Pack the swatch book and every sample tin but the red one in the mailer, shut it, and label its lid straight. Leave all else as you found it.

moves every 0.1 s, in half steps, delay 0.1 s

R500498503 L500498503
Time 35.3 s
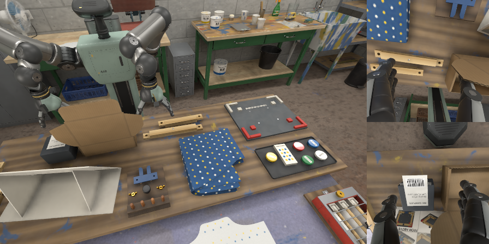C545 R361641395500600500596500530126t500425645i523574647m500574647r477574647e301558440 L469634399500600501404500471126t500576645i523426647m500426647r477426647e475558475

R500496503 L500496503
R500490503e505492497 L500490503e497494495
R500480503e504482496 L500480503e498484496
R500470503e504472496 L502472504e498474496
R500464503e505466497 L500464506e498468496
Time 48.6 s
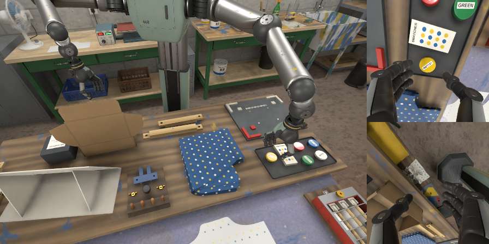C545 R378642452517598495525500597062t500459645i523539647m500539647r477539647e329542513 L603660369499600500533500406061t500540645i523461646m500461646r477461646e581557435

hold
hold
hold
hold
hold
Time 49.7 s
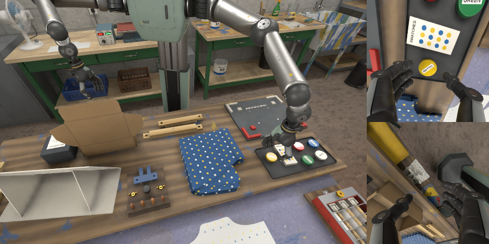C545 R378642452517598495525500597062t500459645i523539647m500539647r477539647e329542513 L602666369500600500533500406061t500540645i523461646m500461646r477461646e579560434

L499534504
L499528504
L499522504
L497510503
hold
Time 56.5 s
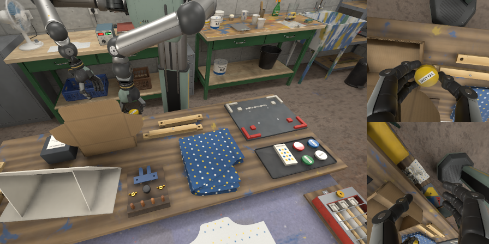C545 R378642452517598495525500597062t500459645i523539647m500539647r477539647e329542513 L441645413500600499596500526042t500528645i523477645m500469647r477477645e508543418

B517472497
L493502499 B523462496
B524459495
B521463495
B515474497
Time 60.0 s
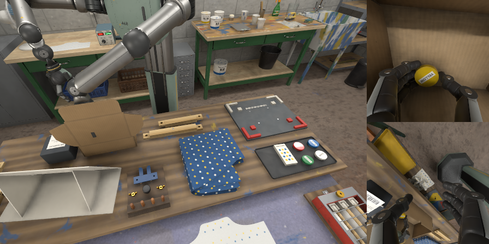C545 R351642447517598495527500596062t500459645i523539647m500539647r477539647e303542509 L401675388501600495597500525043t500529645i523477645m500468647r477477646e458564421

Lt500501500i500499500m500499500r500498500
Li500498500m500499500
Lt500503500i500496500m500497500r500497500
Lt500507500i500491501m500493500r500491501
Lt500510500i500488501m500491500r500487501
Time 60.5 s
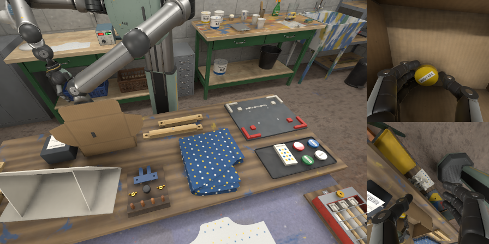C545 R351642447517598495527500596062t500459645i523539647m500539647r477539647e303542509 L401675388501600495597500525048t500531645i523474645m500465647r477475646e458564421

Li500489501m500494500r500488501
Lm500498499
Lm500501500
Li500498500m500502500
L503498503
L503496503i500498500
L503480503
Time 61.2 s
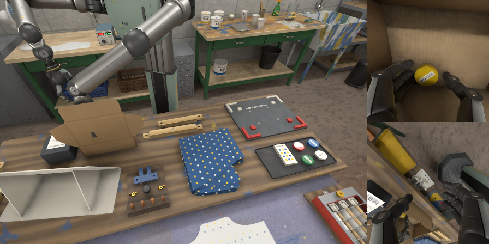C545 R351642447517598495527500596062t500459645i523539647m500539647r477539647e303542509 L401675388501600495597500525062t500540645i523462647m500460647r477462647e458564421

L503460503
L503436503
L507416504
L521408513
L540420527e549438474
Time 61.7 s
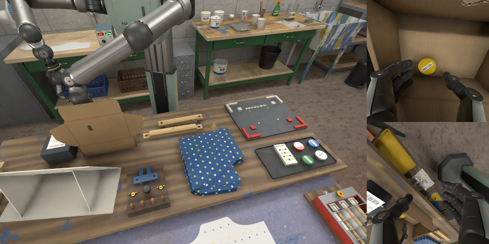C545 R351642447517598495527500596062t500459645i523539647m500539647r477539647e303542509 L401661389501600494597501525062t500540645i523461647m500461647r477462647e463556417

Re500500497 L561452543
L580482555
L590498556e582492477
L589496550503502500500e580486483
L595502547e581492487
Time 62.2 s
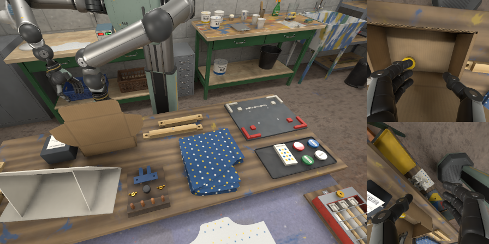C545 R351642447517598495527500596062t500459645i523539647m500539647r477539647e303542509 L418650400500600494597501525062t500540645i523461646m500461647r477461647e484545410

L596500540
L600498535
L602502529501502499500
L606500522
L607500512503502500500e597492514
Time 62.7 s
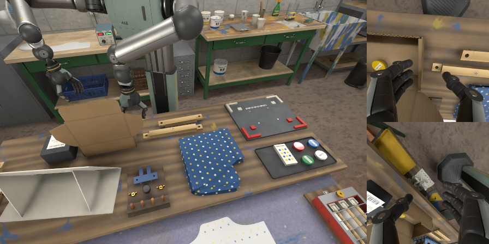C545 R351642447517598495527500596062t500459645i523539647m500539647r477539647e303542509 L444650411501600495597501523062t500540645i523461646m500461647r477461647e509544408

L610500499e603490522
L614498486e611494532
L614498471501502499500e607498539
L614500456e602500545
L615500449503502500500e592500550
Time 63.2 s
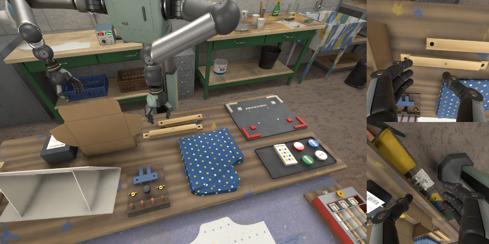C545 R351642447517598495527500596062t500459645i523539647m500539647r477539647e303542509 L475650409500600496598500522062t500540645i523461646m500461647r477461647e538542416

L614498446e582500552
L613498448500502500500e568502550
L610498448e561518549
L612498449501502499500
L613500451501502499500
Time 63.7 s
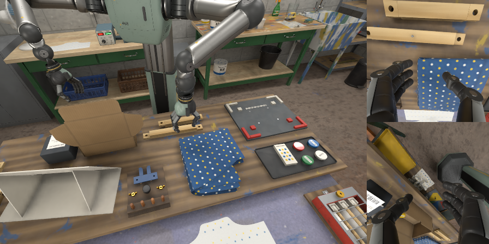C545 R351642447517598495527500596062t500459645i523539647m500539647r477539647e303542509 L506650395500600498598501520062t500540645i523461646m500461647r477461647e561544432

L610498448
L612498447500502500500
L612498447e509500511
L610498448500502497500e497494497
L613496448500502497500
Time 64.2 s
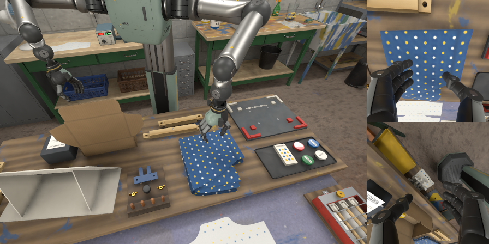C545 R352642447517598495527500596062t500459645i523539647m500539647r477539647e303542509 L537650381499600499598501518062t500540645i523461646m500461647r477461647e569546440

L610496448
L598498456500502500500
L586500461
L562498472
L537496482
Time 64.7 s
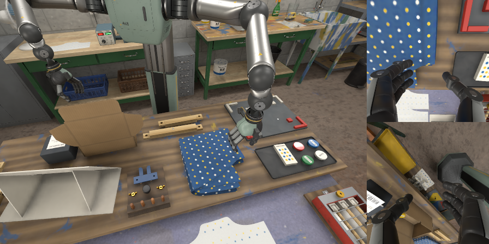C545 R352642447517598495527500596062t500459645i523539647m500539647r477539647e303542509 L566650368499600500599501517062t500540645i523461646m500461647r477461647e565547435

L518496492
hold
hold
hold
L500498503
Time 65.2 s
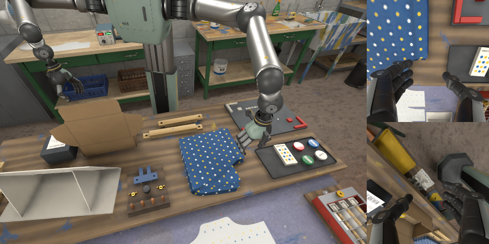C545 R352642447517598495527500596062t500459645i523539647m500539647r477539647e303542509 L571650365500600500599500517062t500540645i523461646m500461647r477461647e563548433

hold
L497498503
L496498504
hold
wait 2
B499503500
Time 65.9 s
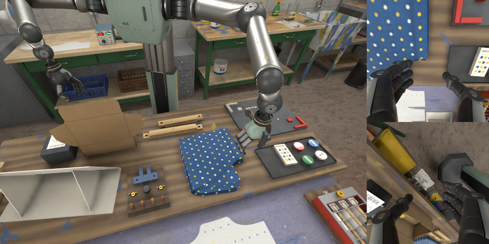C545 R352642447517598495527500596062t500459645i523539647m500539647r477539647e303542509 L571650365500600500599500517062t500540645i523461646m500461647r477461647e563548433

B494512500
L500498503 B488524499
B482537499
B477546500
B475551500
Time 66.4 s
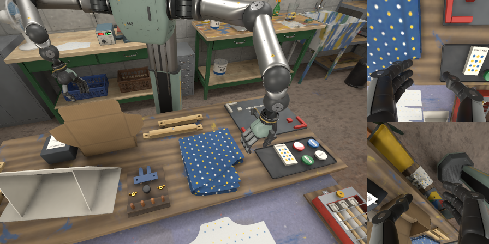C545 R358642449518598495527500596062t500459645i523539647m500539647r477539647e314542512 L577649366501600500599499516062t500540645i523461646m500461647r477461647e574548435

B474553500
B475551499
B478546499
B482537499
B487526500
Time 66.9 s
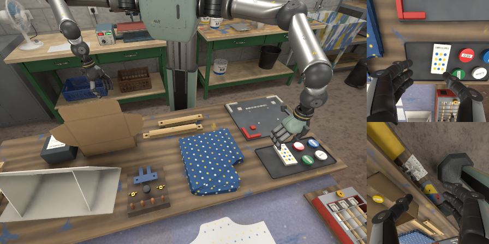C545 R393641455516598495527500596062t500459645i523539647m500539647r477539647e344542517 L612651372499600500599501516062t500540645i523461646m500461647r477461647e604548440

B493514500
hold
hold
hold
hold
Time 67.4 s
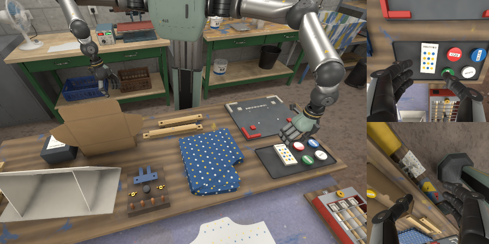C545 R400642456517598495527500596062t500459645i523539647m500539647r477539647e352542519 L619650373500600500599500516062t500540645i523461646m500461647r477461647e612548442

hold
hold
hold
hold
hold
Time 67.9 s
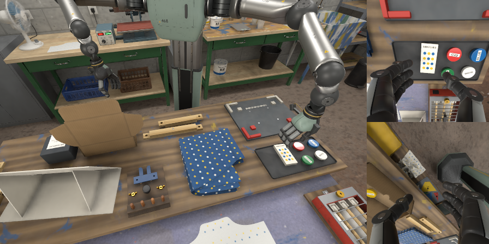C545 R401641456517598495527501596062t500459645i523539647m500539647r477539647e352542519 L620650374500600500599500516062t500540645i523461646m500461647r477461647e612548442

L497498503
L500512503t500504500i500497500m500497500r500496500
L502528504i500496500m500496500e492522491
L503544503t500504500i500497500r500496500e488534489
L503556503e484534485
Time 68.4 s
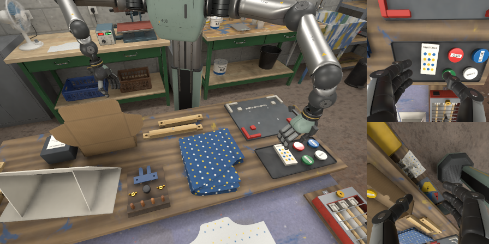C545 R400642456517598495527500596062t500459645i523539647m500539647r477539647e352542519 L619653374500600500599500516066t500542645i523459647m500459647r477459647e611550441

L501558501
L500556503
L500548503
L499540501
L499532501
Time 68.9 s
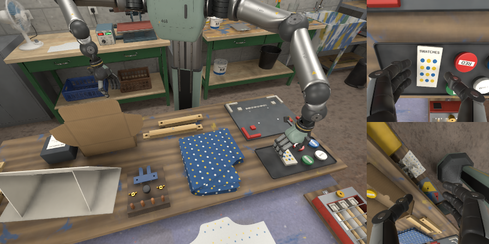C545 R400642456517598495527500596062t500459645i523539647m500539647r477539647e352542519 L620669374500600500599500516069t500544645i523458647m500457647r477457647e607559438

L499524504
L499512504
hold
hold
hold
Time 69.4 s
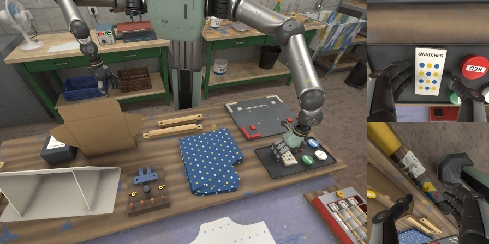C545 R400642456517598495527500596062t500459645i523539647m500539647r477539647e352542519 L620675374500600500599500516070t500544645i523458646m500457647r477457647e605562437

Lt500497500i500504500m500503500r500503500
Lt500493500i500507500m500507500r500507500
Lt500490500i500511500m500510500r500510500
Lt500488500i500512500m500512500r500512500
Lt500496500i500501500m500502500r500501500
Lt500494499i500502500m500502500r500502500
L500502503500502500500t500490498i500504499m500503499r500504499
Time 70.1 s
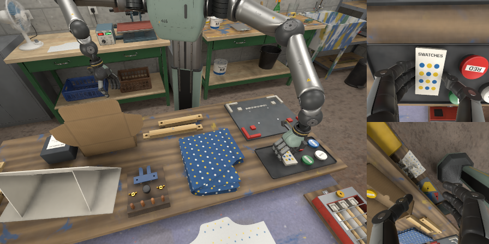C545 R400642456517598495527500596062t500459645i523539647m500539647r477539647e352542519 L620674374500600500599500516053t500537645i523467647m500467647r477467647e605562437

Lt500487497i500507499m500506499r500507498
Lr500507499
Lt500487498i500509499m500507499r500508499
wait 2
L500492503
L500476503
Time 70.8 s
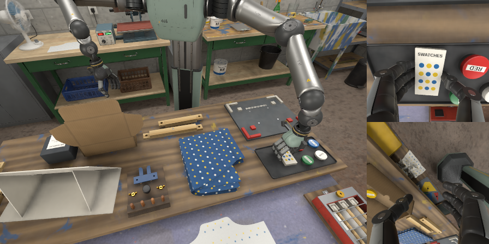C545 R400642456517598495527500596062t500459645i523539647m500539647r477539647e352542519 L620674374500600500599500515051t500535645i523468646m500467646r477467646e605562437

L496452504
L488432508
L477416511500498500500
L462408512
L444414517
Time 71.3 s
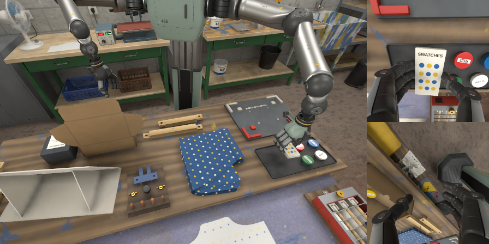C545 R400642456517598495527500596062t500459645i523539647m500539647r477539647e352542519 L616659375500600500599500516051t500536645i523468646m500468646r477468646e611554441

Re500500497 L425428524e514464515
L407450530501498499500
L390474533
L383492535
L383498535501498501500
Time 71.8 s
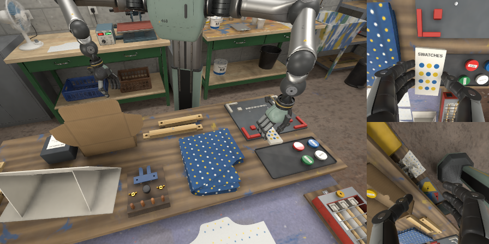C545 R400642456517598495527500596062t500459645i523539647m500539647r477539647e352542519 L592645381501600499598499517050t500536645i523468646m500468646r477468646e616547446

L380498535e470492471
L382498537
L380498535
L382500537501498501500
L380500538
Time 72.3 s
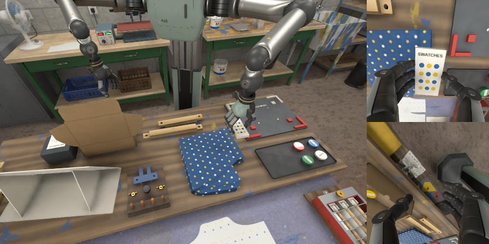C545 R400642456517598495527500596062t500459645i523539647m500539647r477539647e352542519 L559645390501600500598499518050t500536645i523468646m500468646r477468646e608546438

L382498537500498500500e436498454
L383498535e426494453
L383498535e419498455
L383500535500498503500e408492459
L382500537e397486462
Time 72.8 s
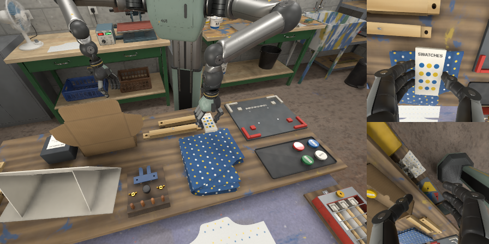C545 R400642456517598495527500596062t500459645i523539647m500539647r477539647e352542519 L526645399501600500598499520050t500536645i523468646m500468646r477468646e590546426

L383498535500498500500e396492467
L385496537e395504474
L385498537500498503500e393494482
L386500535e385486491
L384496534500498500500
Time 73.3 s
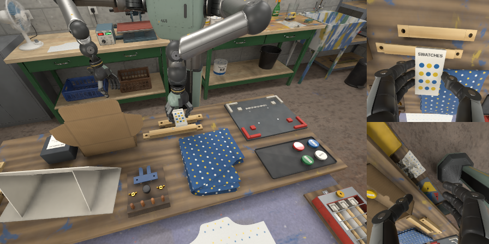C545 R400642456517598495527500596062t500459645i523539647m500539647r477539647e352542519 L496646407501600500598499522050t500536645i523468646m500468646r477468646e562543417

L385498537
L390500536
L405498528
L423498523e423506517
L450498517500498503500e446500516
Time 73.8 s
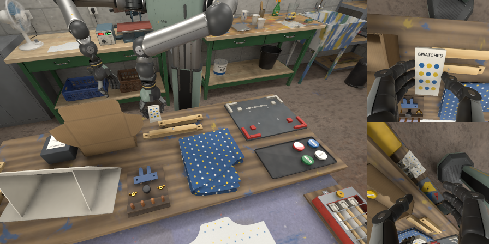C545 R400642456517598495527500596062t500459645i523539647m500539647r477539647e352542519 L462646416501600501597499523050t500536645i523468646m500468646r477468646e532545419

L474498511e469502510
L493498505499500501500
hold
hold
hold
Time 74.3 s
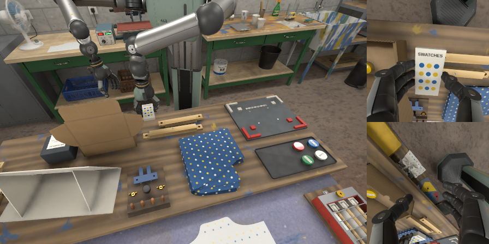C545 R400642456517598495527500596062t500459645i523539647m500539647r477539647e352542519 L457646417500600500597500524050t500536645i523468646m500468646r477468646e524545421

hold
L504498501
L507498501
L507498501
hold
hold
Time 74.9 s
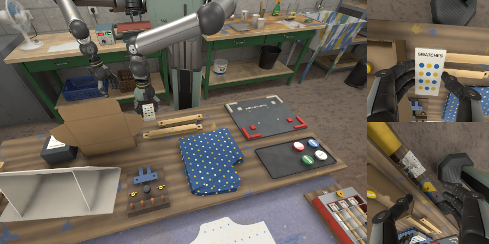C545 R400642456517598495527500596062t500459645i523539647m500539647r477539647e352542519 L457646417500600500597500523050t500536645i523468646m500468646r477468646e525545420

hold
B503494500
B510483501
B517470501
L491502498 B523460501
L490502499500500497500 B527453501
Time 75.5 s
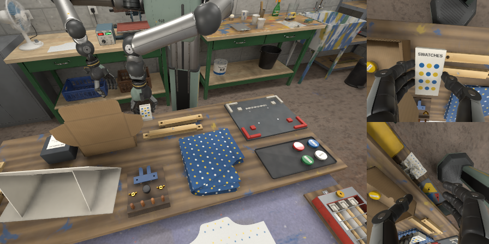C545 R394641455516599495527501596062t500459645i523539647m500539647r477539647e344542516 L452645415499600500597501524050t500536645i523468646m500468646r477468646e517545419

L493500502 B528451501
B526452501
B523458501
B518468500
B511480500
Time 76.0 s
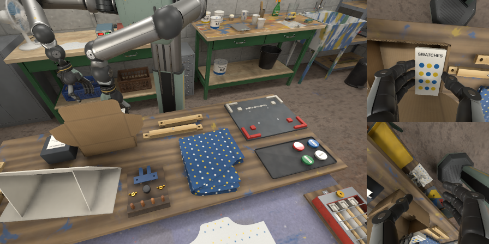C545 R365642447517598495527500596062t500459645i523539647m500539647r477539647e316542509 L423646408501600500597499524050t500536645i523468646m500468646r477468646e489544412

hold
hold
hold
hold
hold
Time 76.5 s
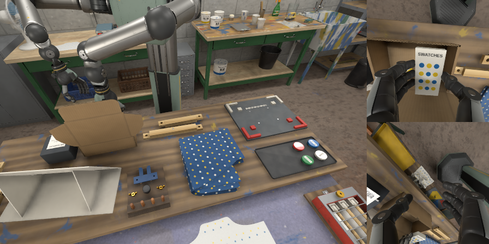C545 R360641446517598495527501596062t500459645i523539647m500539647r477539647e311542508 L417645407500600500597500524050t500536645i523468646m500468646r477468646e484544410

hold
hold
hold
hold
hold
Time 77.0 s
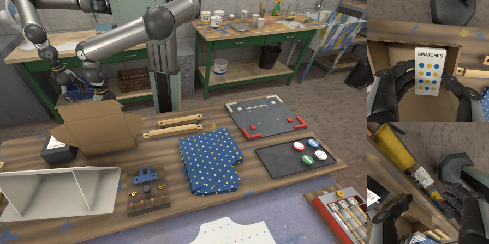C545 R358642446517598495527500596062t500459645i523539647m500539647r477539647e310542508 L416646407501600500597499524050t500536645i523468646m500468646r477468646e483545411

L505512494
L508528485
L509548481
L509562481500498503500
L511572488
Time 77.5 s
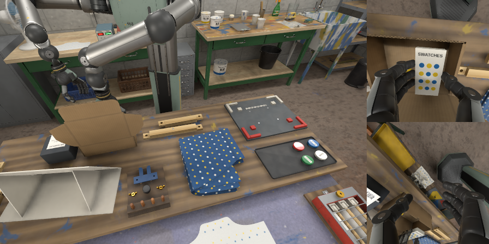C545 R358642446517598495527500596062t500459645i523539647m500539647r477539647e311542508 L417650404501600500597499524050t500536645i523468646m500468646r477468646e483548411

L507576495
L501568501
L501556501e481532510
L501540501
L503526503
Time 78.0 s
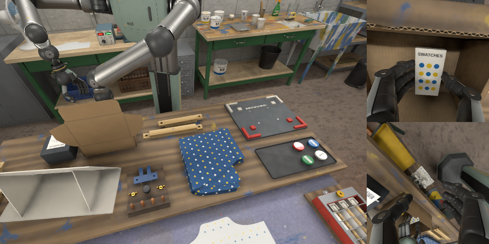C545 R358642446517598495527500596062t500459645i523539647m500539647r477539647e310542508 L418671402500600501597500525050t500536645i523468646m500468646r477468646e481560412

L504512501
hold
hold
hold
Lt500490498i500506499m500504499r500505499
Lt500497500i500502500m500501500r500502500
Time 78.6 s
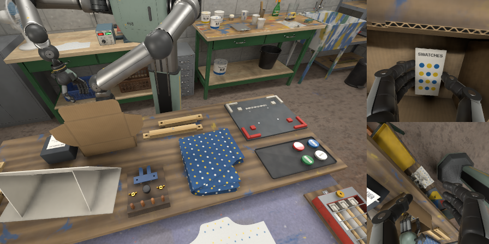C545 R358642446517598495527500596062t500459645i523539647m500539647r477539647e311542508 L418675402500600500597500525050t500536645i523468646m500468646r477468646e480563413

Lt500501500i500499500m500499500r500499500
L503502503
Lt500501500i500499500m500499500r500499500
Lt500501500i500498500m500499500r500498500
Lt500503500i500496500m500496500r500496500
Lt500507500i500492500m500492500r500492500
Lt500508500i500491500m500491500r500491500
Lt500508500i500491500m500492500r500492500
Lt500506500m500494500r500494500
